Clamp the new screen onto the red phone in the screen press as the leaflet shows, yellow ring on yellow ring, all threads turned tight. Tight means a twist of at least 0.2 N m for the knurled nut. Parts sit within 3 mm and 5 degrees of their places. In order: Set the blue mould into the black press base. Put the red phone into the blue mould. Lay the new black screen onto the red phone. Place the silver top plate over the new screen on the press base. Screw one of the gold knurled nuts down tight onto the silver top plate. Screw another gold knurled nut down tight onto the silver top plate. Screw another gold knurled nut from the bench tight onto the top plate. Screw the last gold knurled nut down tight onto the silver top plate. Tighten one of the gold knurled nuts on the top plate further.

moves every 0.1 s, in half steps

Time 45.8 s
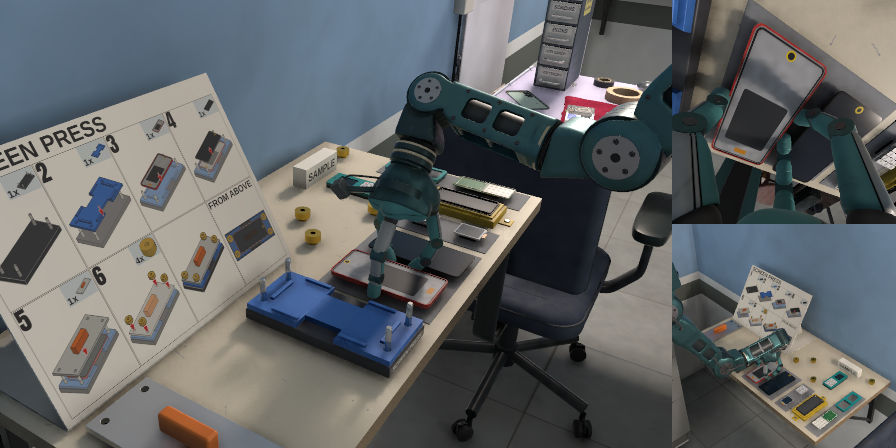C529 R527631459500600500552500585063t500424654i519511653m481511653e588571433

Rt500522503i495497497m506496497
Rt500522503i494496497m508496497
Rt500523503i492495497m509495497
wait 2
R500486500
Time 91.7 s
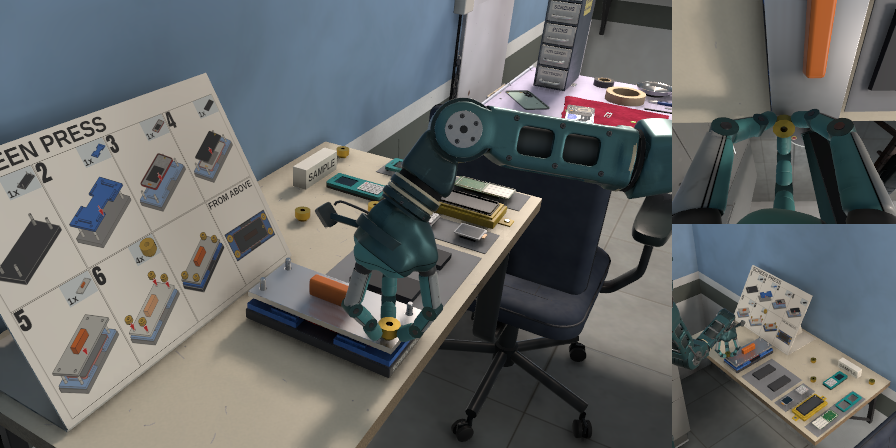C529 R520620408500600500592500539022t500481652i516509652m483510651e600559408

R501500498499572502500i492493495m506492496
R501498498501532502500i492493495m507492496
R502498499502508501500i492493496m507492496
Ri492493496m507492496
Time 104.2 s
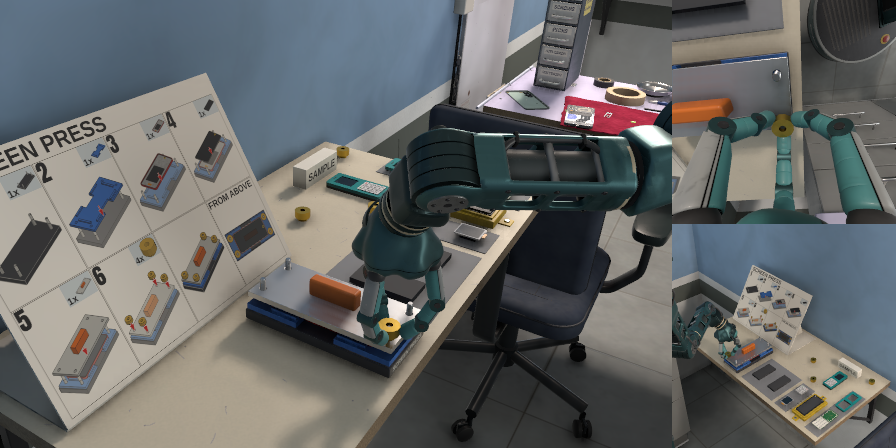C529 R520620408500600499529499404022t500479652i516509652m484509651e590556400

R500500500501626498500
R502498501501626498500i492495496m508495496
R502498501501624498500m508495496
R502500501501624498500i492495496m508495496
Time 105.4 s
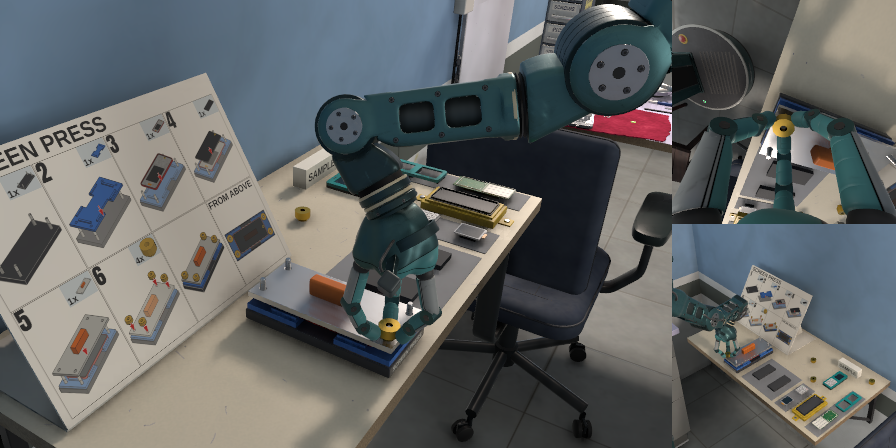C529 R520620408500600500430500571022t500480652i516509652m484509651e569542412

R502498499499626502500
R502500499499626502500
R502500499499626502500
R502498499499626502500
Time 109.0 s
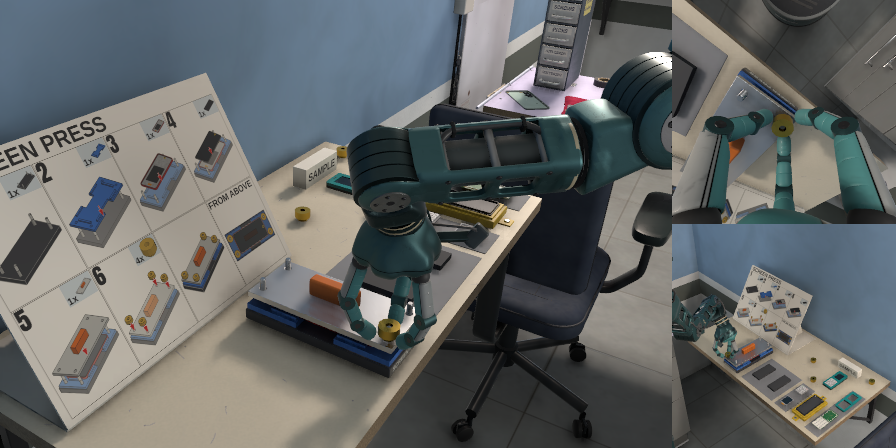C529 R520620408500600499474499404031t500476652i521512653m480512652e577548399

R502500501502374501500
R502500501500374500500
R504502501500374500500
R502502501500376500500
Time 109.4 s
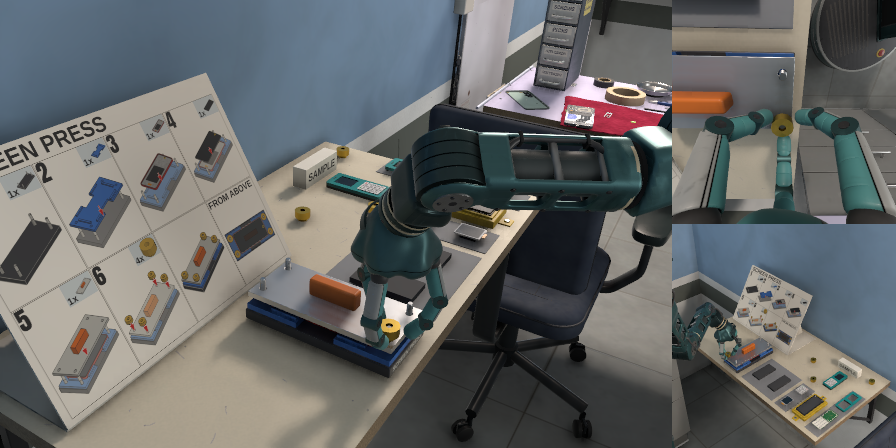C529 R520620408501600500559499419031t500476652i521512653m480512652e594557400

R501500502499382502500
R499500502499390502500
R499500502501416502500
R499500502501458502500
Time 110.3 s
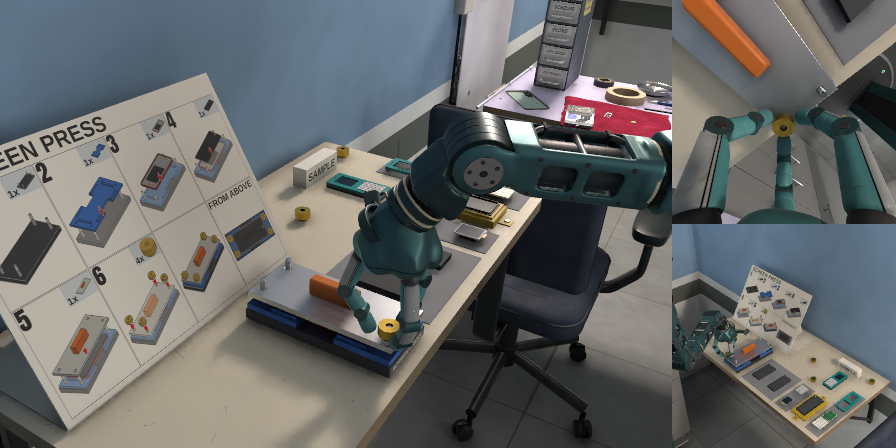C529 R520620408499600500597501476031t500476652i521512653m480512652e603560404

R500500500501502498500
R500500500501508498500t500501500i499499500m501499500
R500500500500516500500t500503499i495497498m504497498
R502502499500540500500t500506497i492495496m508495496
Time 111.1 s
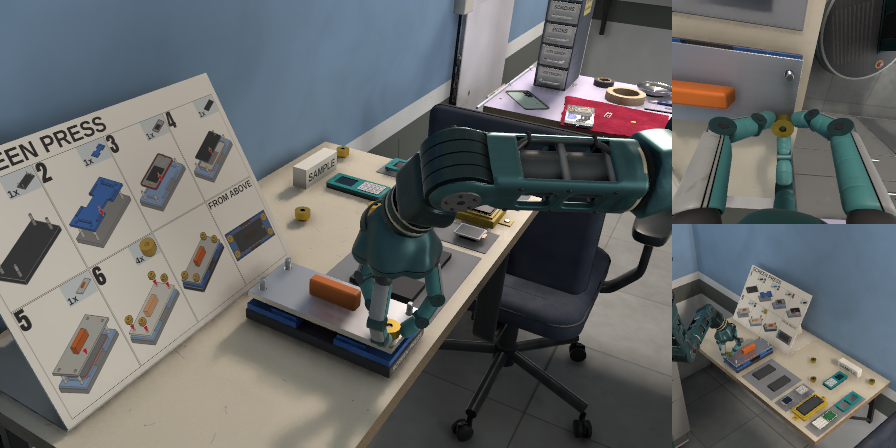C529 R520621408500600500549500413022t500480652i516509651m484509651e596558401

R500498500501624498500
R500498500500626500500
R502498501500626500500
R502498501500624500500
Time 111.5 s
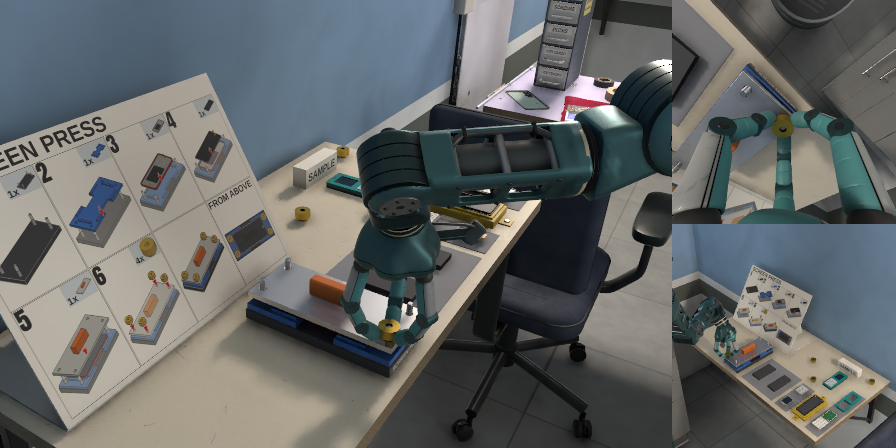C529 R520621408499600500474499403022t500480652i516509651m484509651e580550399

R502498501499624498500
R502498501499624498500
R502498501499624498500
R504498501500624500500
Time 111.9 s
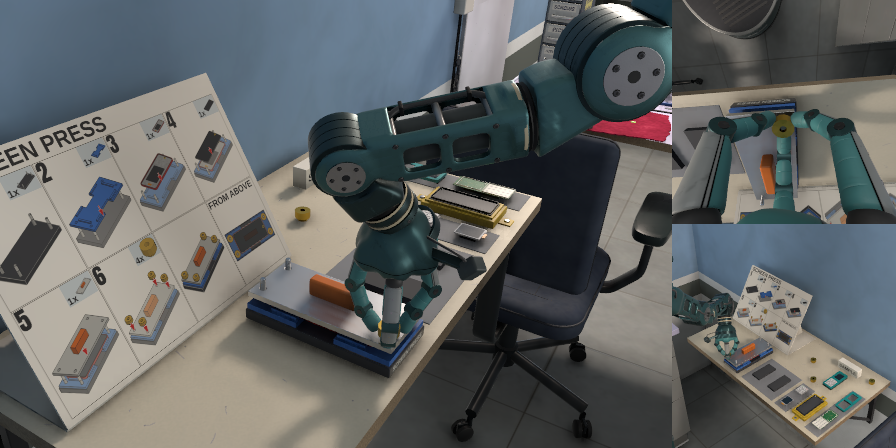C529 R519621408500600500405500469022t500480651i516509651m484509652e565538402

R504498501500624500500
R504498501498626499500
R502498501498626499500
R504498501498624499500
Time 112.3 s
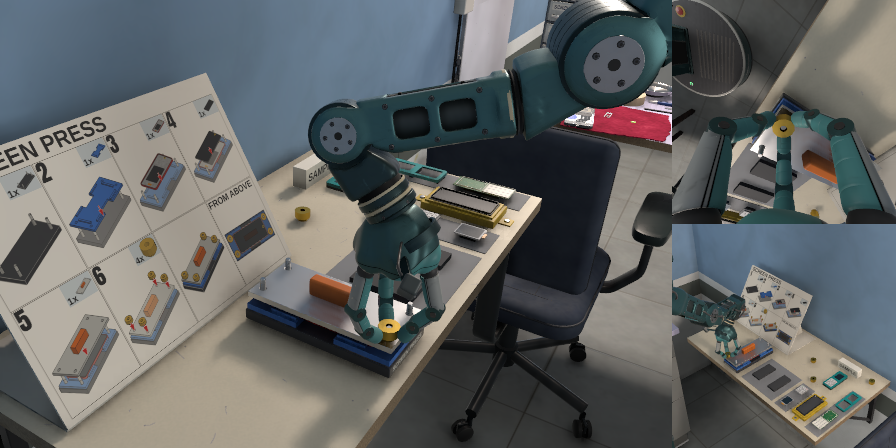C529 R520621408500600500416500554022t500480651i516509652m484509652e565538410

R504498499500624500500
R502498499499626502500
R502498499499626502500
R502498499499626502500
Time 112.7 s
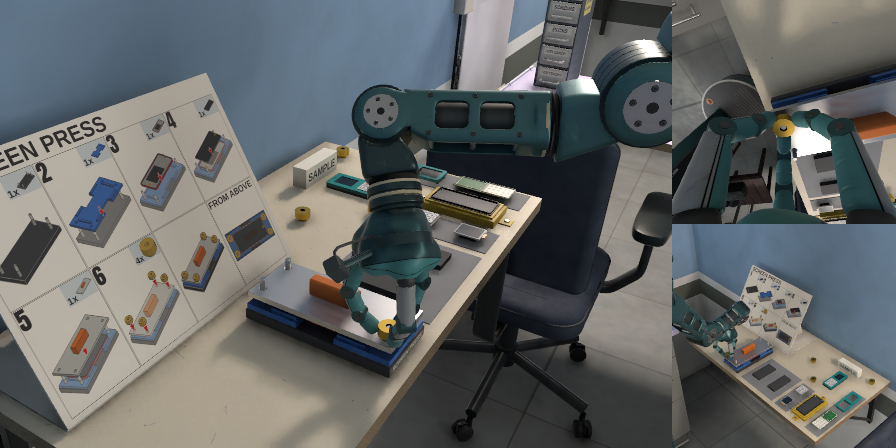C529 R520621408501600500489500599022t500480651i517510652m484509651e579549413

R502498499499626502500
R502498499499626502500
R502498499501626502500
R502498499501622502500
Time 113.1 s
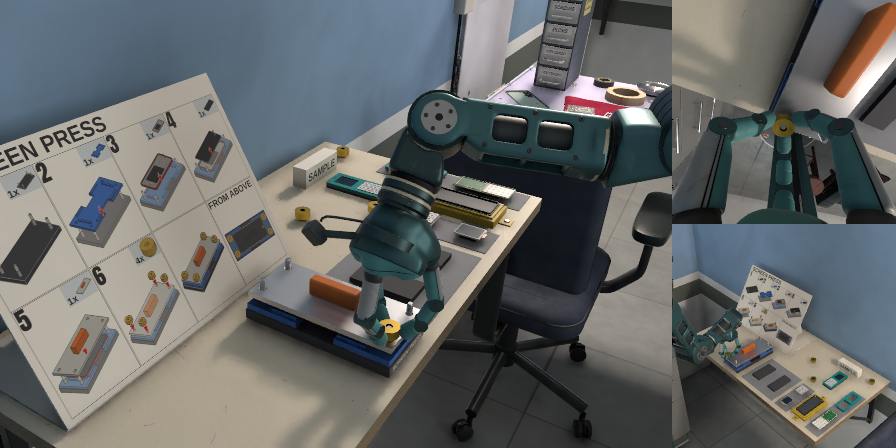C529 R520621408502600500570499571022t500480651i517510652m484509651e594557410

R502498499501616502500
R502498499503606503500
R501498498503572505500
R501496498503532505500
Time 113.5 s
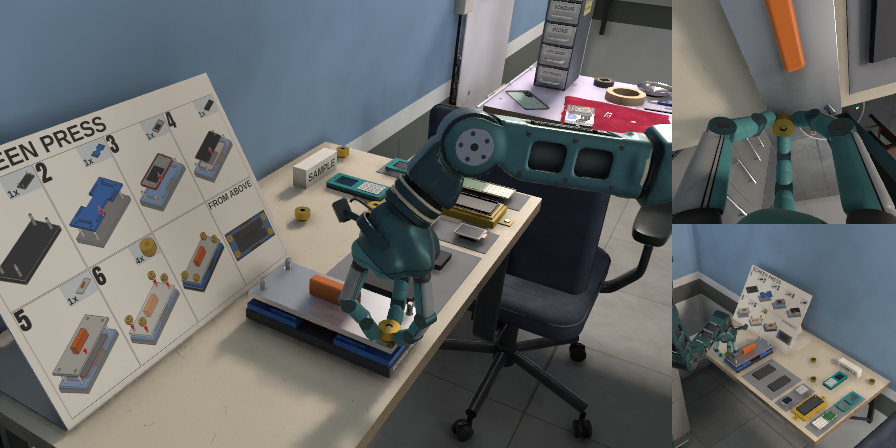C529 R520621408500600499598500518022t500480651i517510652m484509651e603560406

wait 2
Rt500506498i492495496m506496497
Rt500502499i497498498m503498498
Rt500499500i501500500m499500500
Rt500499500
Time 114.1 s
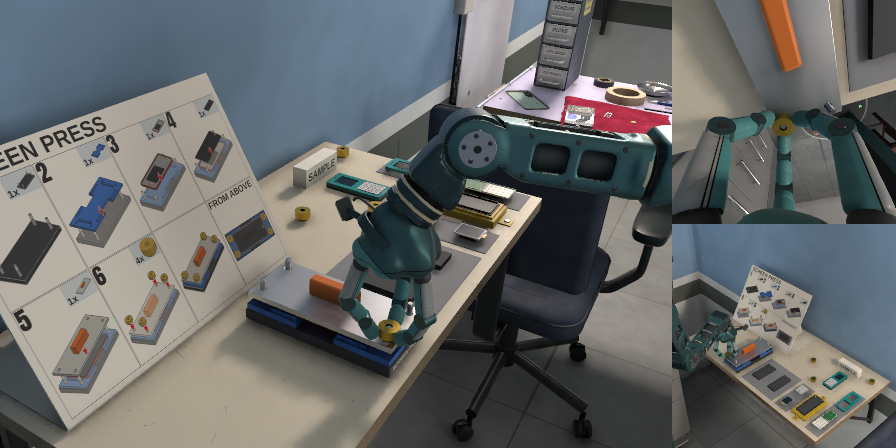C529 R520621408500600499599500517025t500478652i518510652m484509651e603560406

Rt500498500i501501500m498501500
Rt500498500i502501500m498501500
Rt500497500i503502500m496502500
Rt500498500
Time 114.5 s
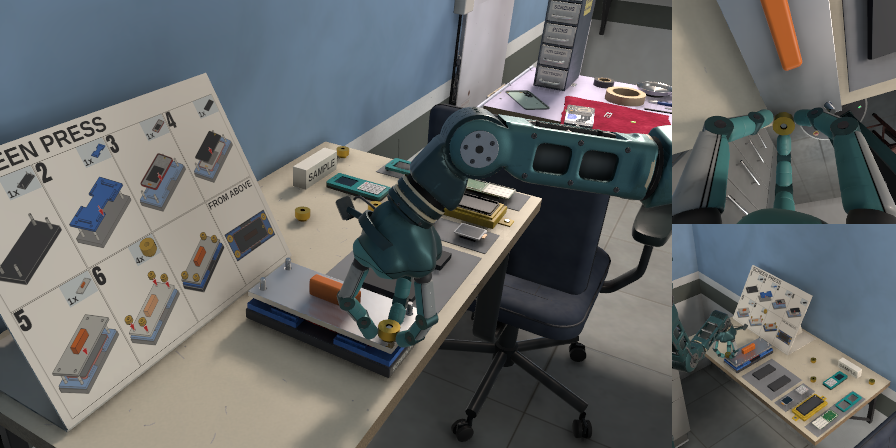C529 R520620408500600500599500517030t500476652i520512652m481511651e603560406

Ri503502500m496502500
Rt500499500m497502501
Rt500498500
hold
R500498500m499501500
R501478502
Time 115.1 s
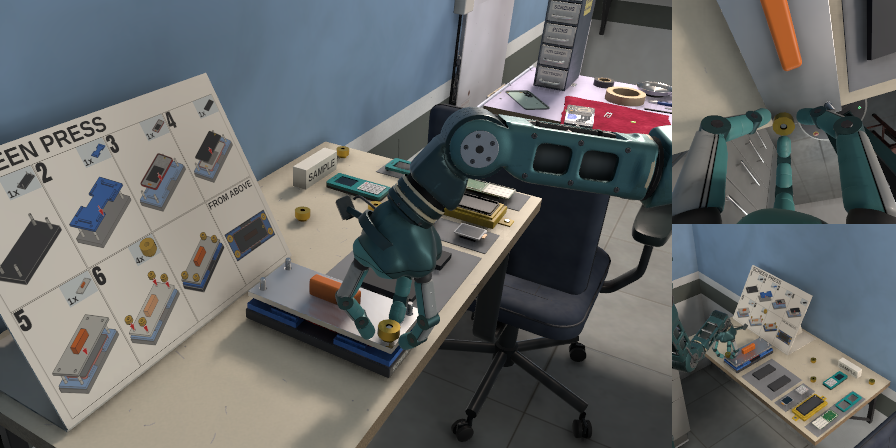C529 R520620408500600500599500517036t500473652i523513652m478513652e603560406

R504454509500496500500
R513452535500472500500
R528468564501440498500
R532486578501414498500
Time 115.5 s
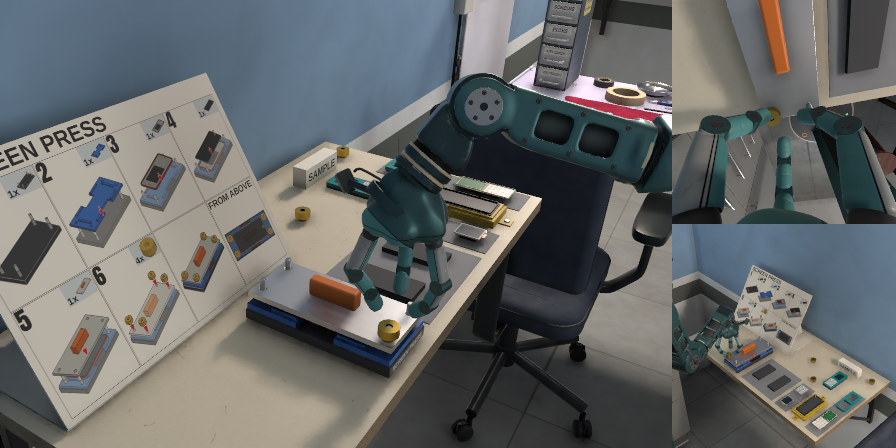C529 R523612415500600500593500536037t500473652i523513652m477513652e604560408

R528494578500400500500i501500500
R513500580500396500500
R497500584500394500500
R483500589501398498500
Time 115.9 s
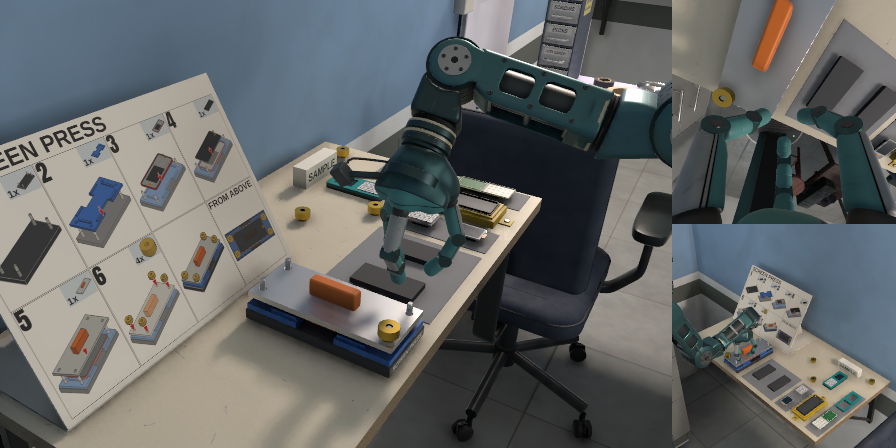C529 R527612431499600500546500589037t500473652i523513652m477513652e595556419

R474500590501406498500
R481500590501408498500
R496498586500402500500
R515498581500396500500
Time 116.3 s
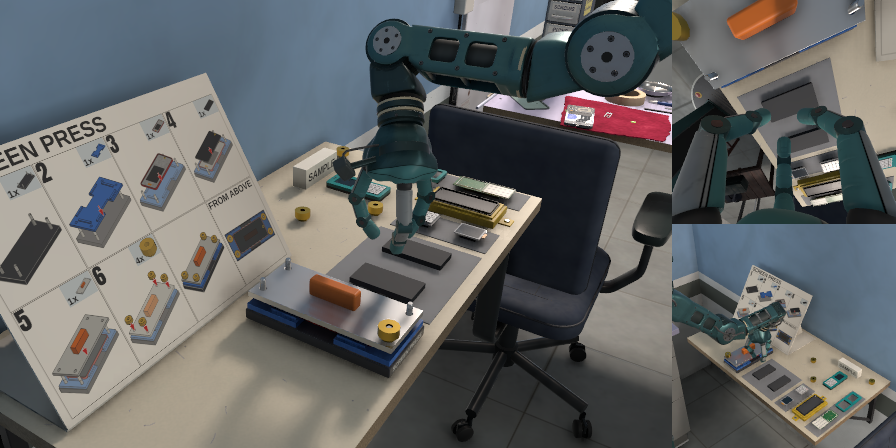C529 R523612450500600500480500598037t500473652i523513652m477513652e575540434

R529500573500394500500
R538500565500394500500
R541502561502394499500
R540502563502394499500
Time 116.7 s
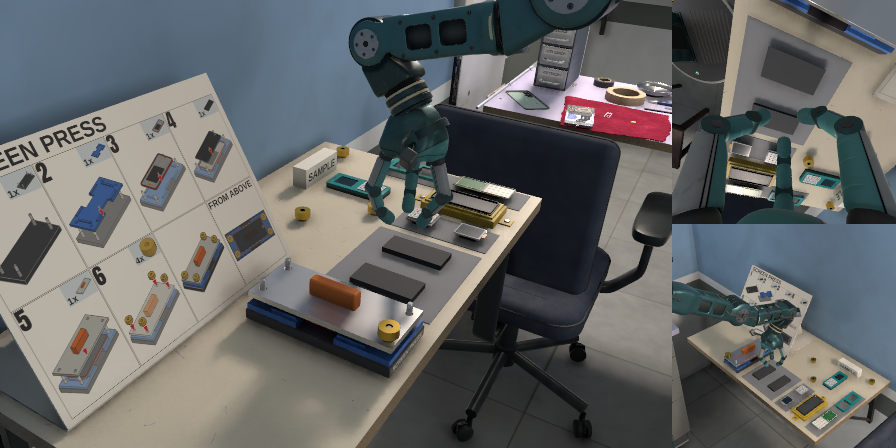C529 R530611465499600499419500558037t500473652i523513652m477513652e567527442

R537502567502394499500
R537502567502394501500
R545504561502394501500
R556506553502392501500
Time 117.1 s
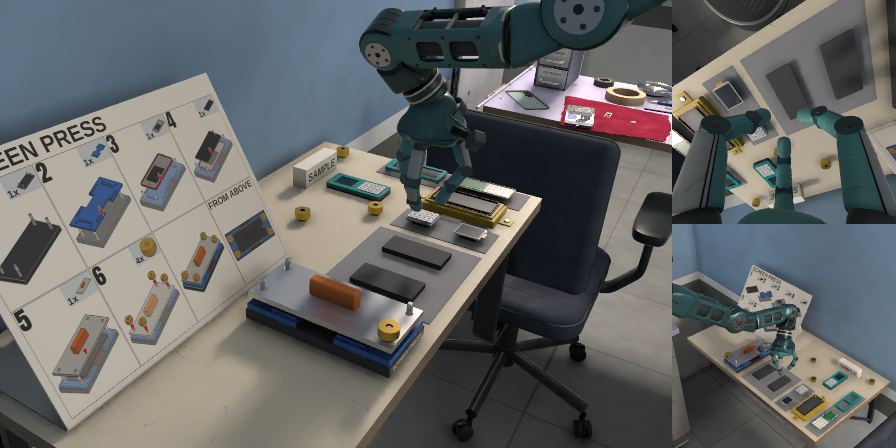C529 R538611478499600499401499487037t500473652i523513652m477513652e573535440

R568504546504392501500
R573502543504392501500
R567502548504394501500
R554502559504408499500
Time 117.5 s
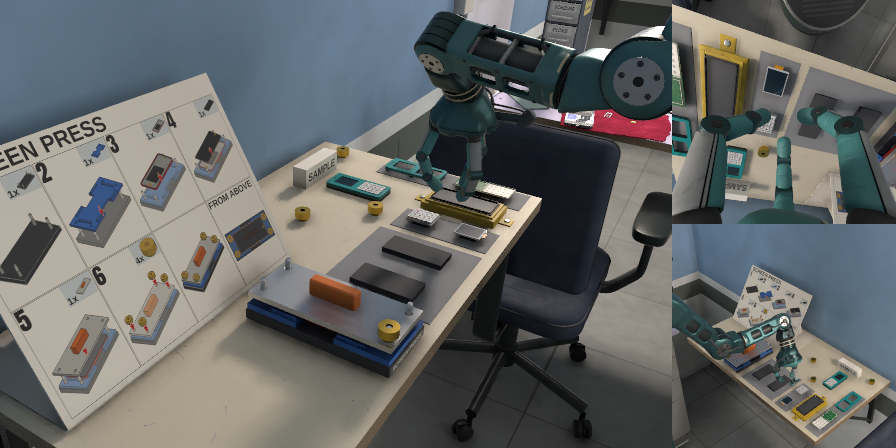C529 R552611488499600499437499423037t500473652i523513652m477513652e591551433

R541502568502434499500
R527500560502462501500
R514500533502484501500
hold
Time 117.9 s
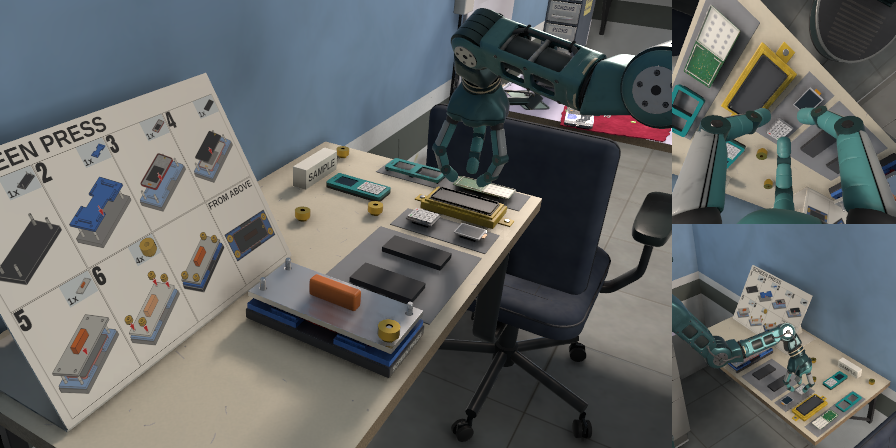C529 R558611499500600500465500406037t500473652i523513652m477513652e597552435

hold
hold
hold
hold
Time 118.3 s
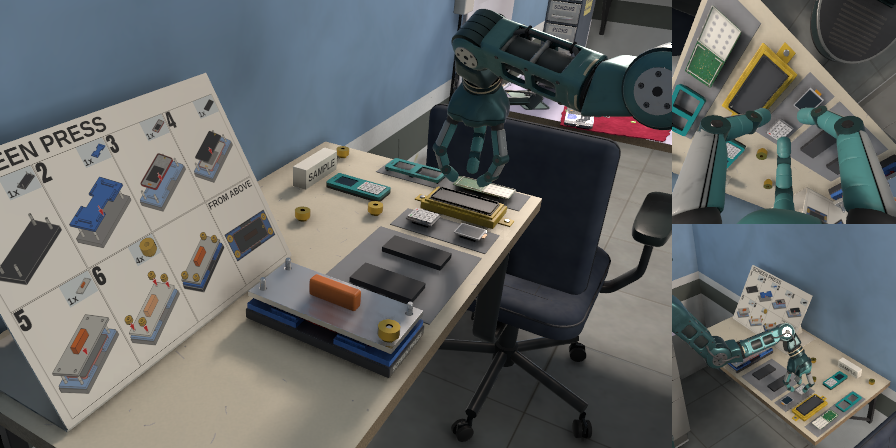C529 R558611499500600500465500406037t500473652i523513652m477513652e597552434

R498502501
R496502499
hold
hold
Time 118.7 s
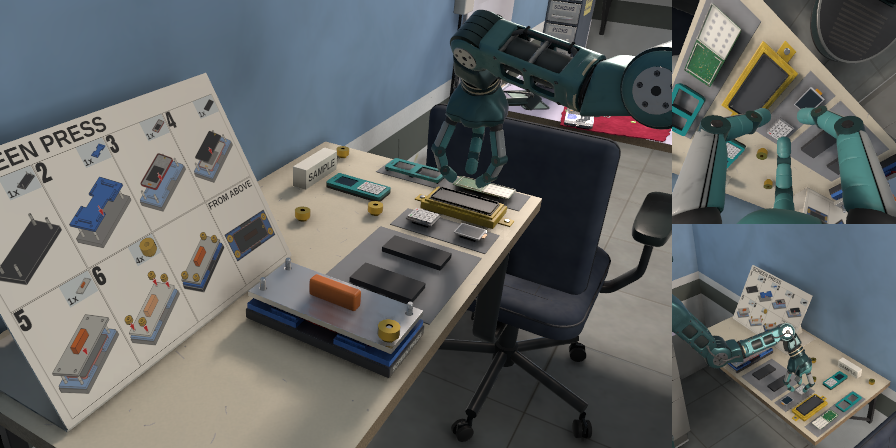C529 R558612499500600500465500406037t500473652i523513652m477513652e597552434

hold
hold
B507500500
B521500499
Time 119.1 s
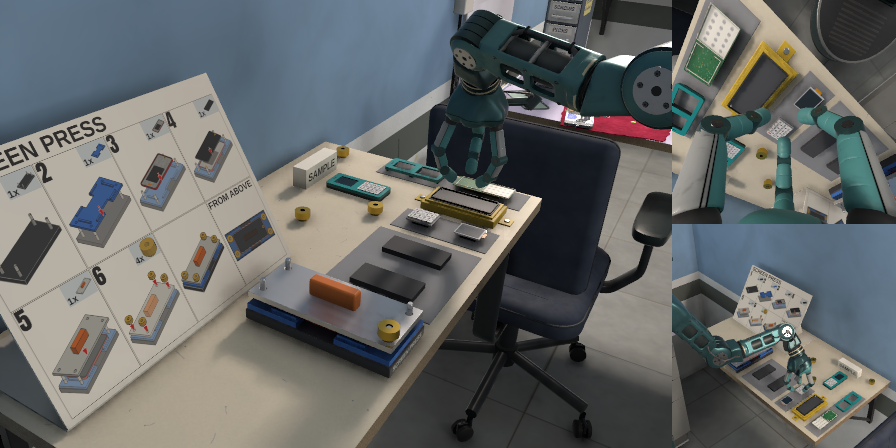C529 R557612499500600500465500406037t500473652i523513652m477513652e596552434

B538500496
B551499491
B558499490
B558498491
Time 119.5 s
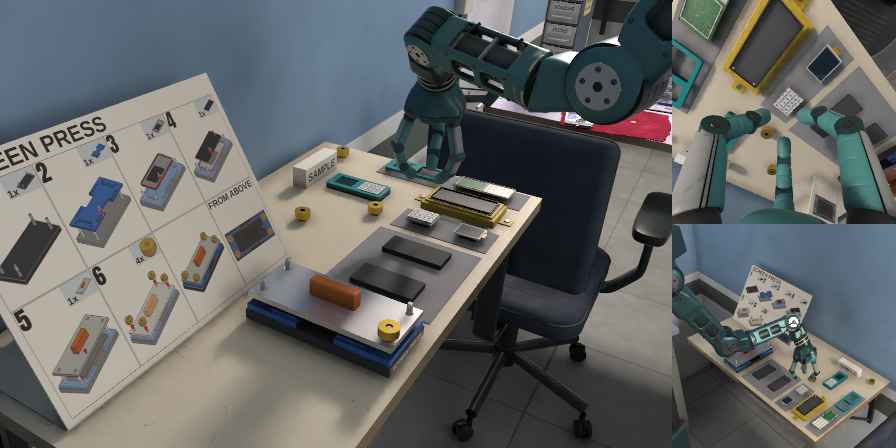C529 R538612501500600500466500406037t500473652i523513652m477513652e577552437

B553498492
B543498494
B528498497
hold
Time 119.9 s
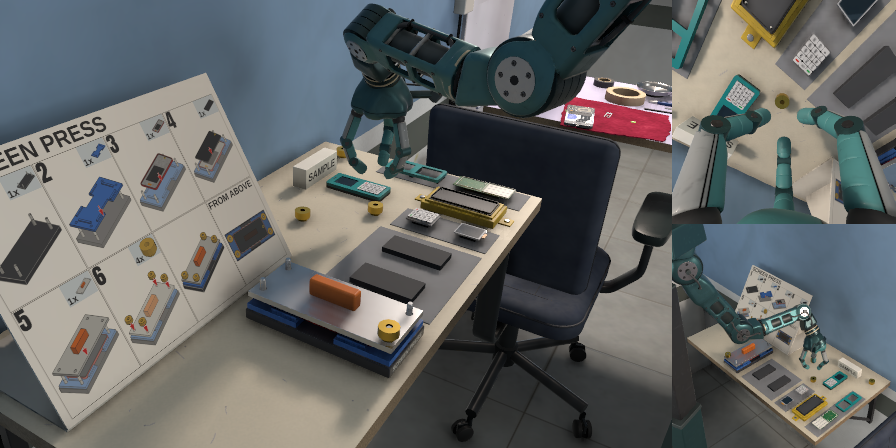C529 R520612506501600500464500407037t500473652i523513652m477513652e560552441

hold
hold
hold
hold
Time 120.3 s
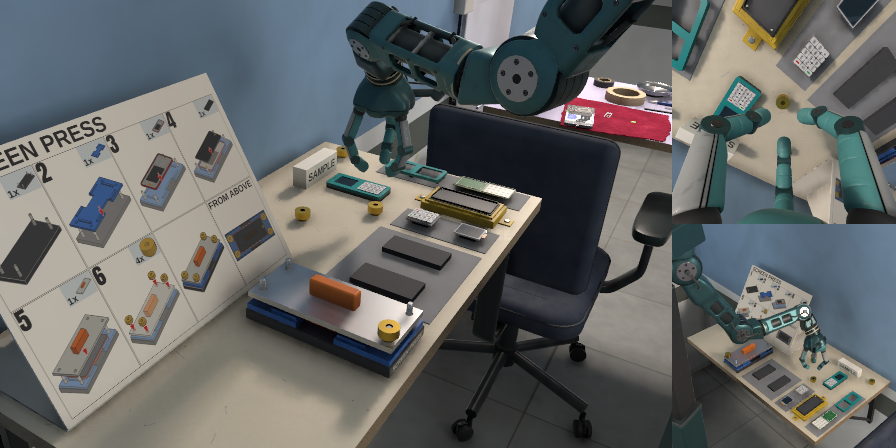C529 R522611506500600500464500407037t500473652i523513652m477513652e560552441

hold
hold
hold
hold
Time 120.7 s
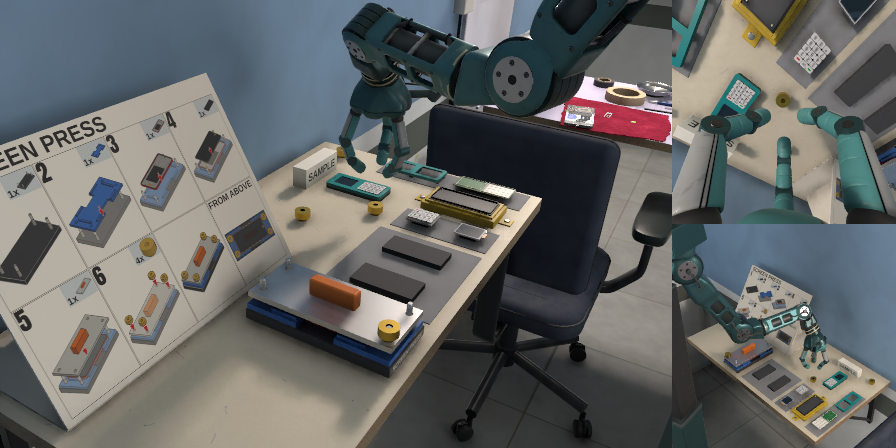C529 R521612506500600500464500407037t500473652i523513652m477513652e560552441

hold
R500502500 B500500500
R499518502
R501532504
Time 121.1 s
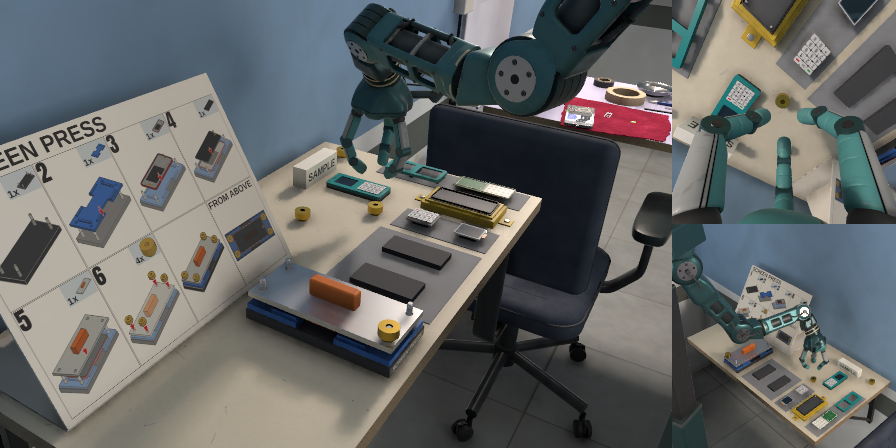C529 R521613506500600500464500407037t500473652i523513652m477513652e560552441

R503532503
R503522503
R502512501
hold
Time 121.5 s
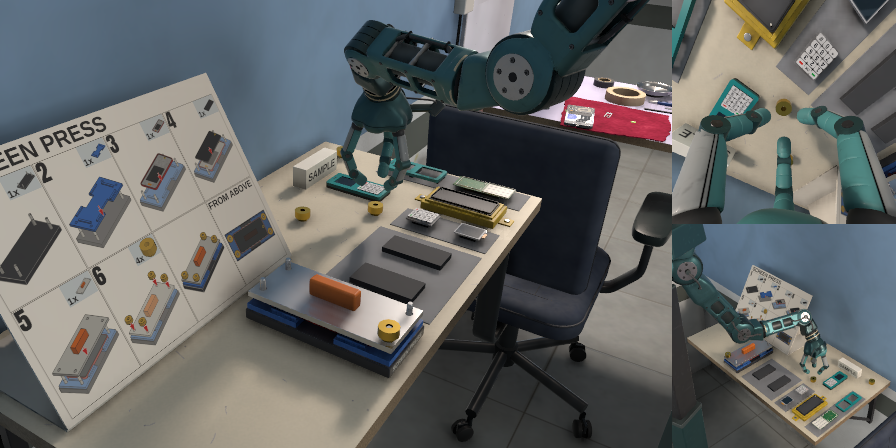C529 R521618506500600500464500407037t500473652i523513652m477513652e559552442

hold
hold
R499524502
R499548502
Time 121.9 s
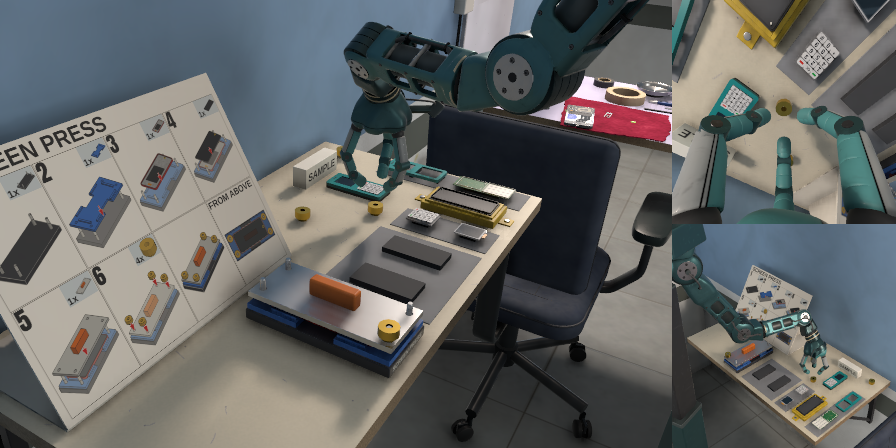C529 R521620506500600500464500407037t500473652i523513652m477513652e559552442

R499558502
R499552502
R500536500
R500520500
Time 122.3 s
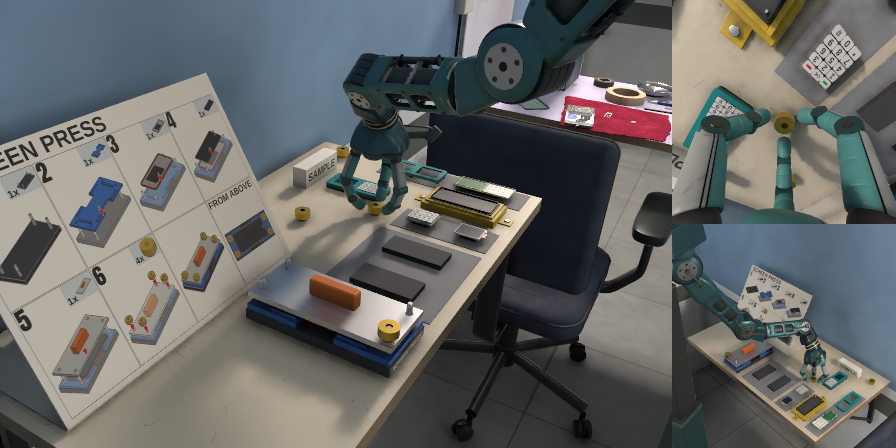C529 R521630507500600500464500407037t500473652i523513652m477513652e557550445

R500508500
hold
R500500500
hold
Rt500502500i498499500m502499500
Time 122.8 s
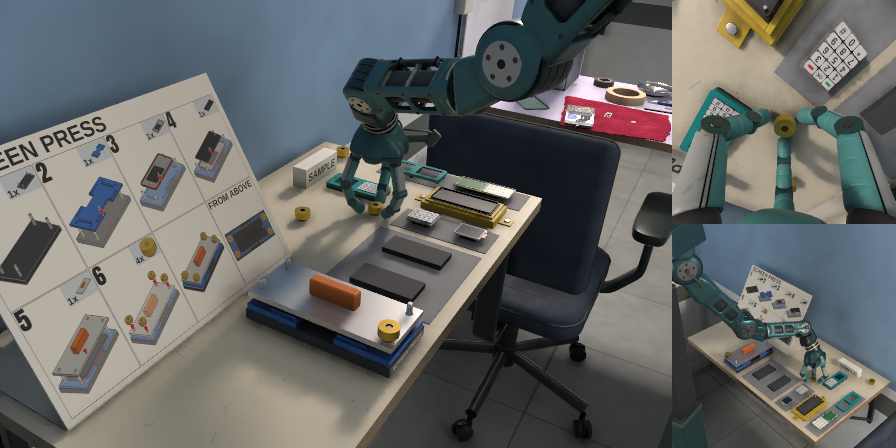C529 R521631507500600500464500407037t500473652i523513652m477513652e556549445

Rt500507500i493496500m507496500
Rt500501500i498499500m502499500
Rt500504499i493496498m506496498
Rt500502500i497498500m502499500
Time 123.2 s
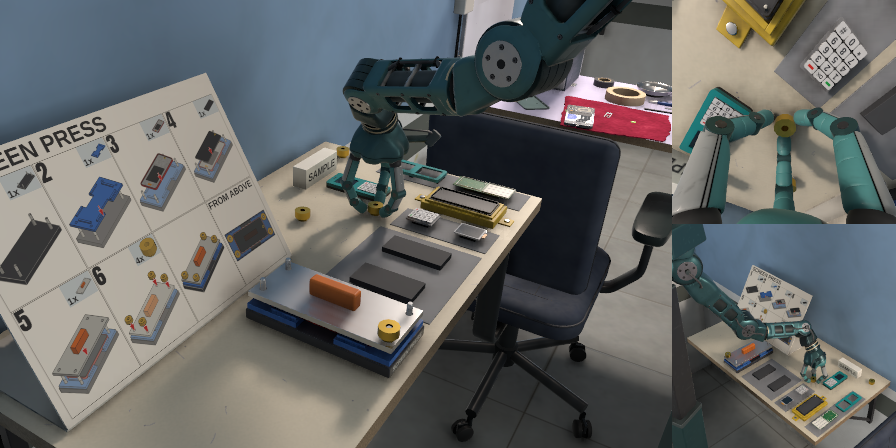C529 R521631507500600500464500407029t500477652i519511652m481511652e556549445

Rm503498501
Rt500503501i502501501m498501501
Rt500504501
Rt500502499i495497498m505497498
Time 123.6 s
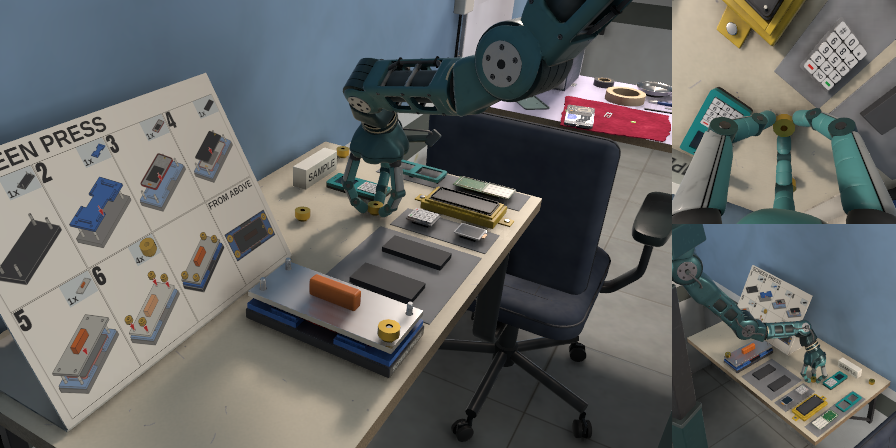C529 R521631507500600500464500407025t500480652i518511653m482511653e556549445

Rt500505497i489494495m511494495
R500496500t500508495i485491493m515491493
R500470500m513492493
R499440498500494500500
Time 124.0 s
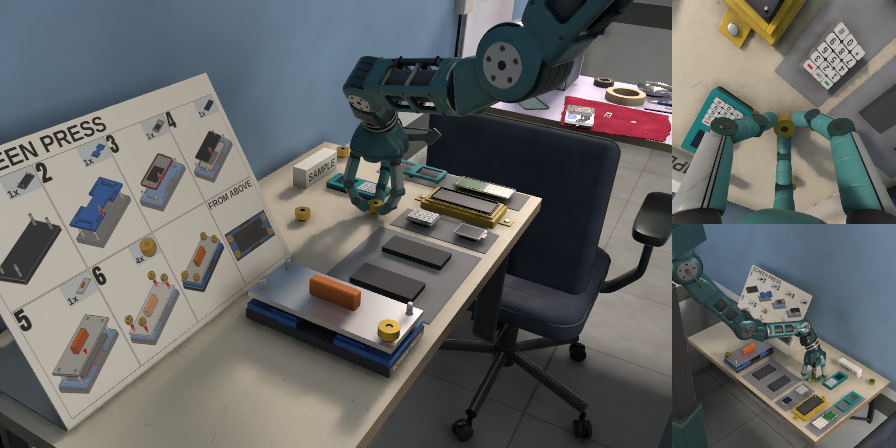C529 R521629507500600500464500407021t500482651i517510652m483510652e557550444

R492412485500476500500
R483402466500454500500i488492494
R465424432498438499500
R447460402498428499500
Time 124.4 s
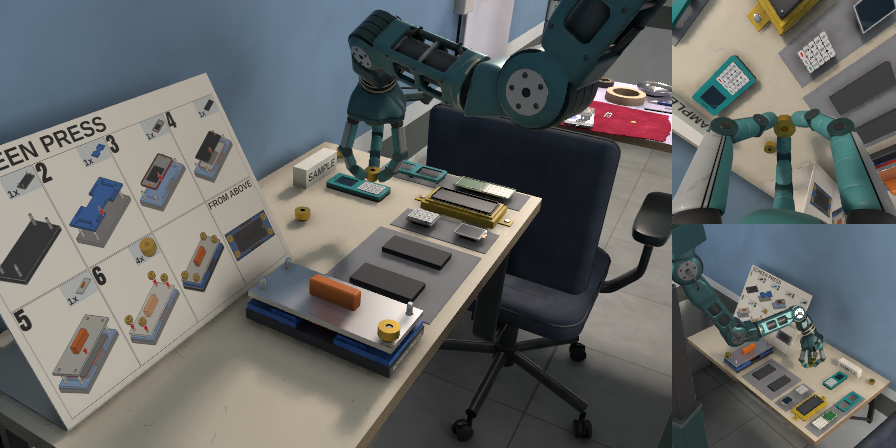C529 R518612500500600500491500400021t500482651i517510652m483510652e563555436

R437488385500424500500
R434498382500424500500
R434500382498426499500t500507497i488492493m512492494
R436500382498426501500i488491493m512492494
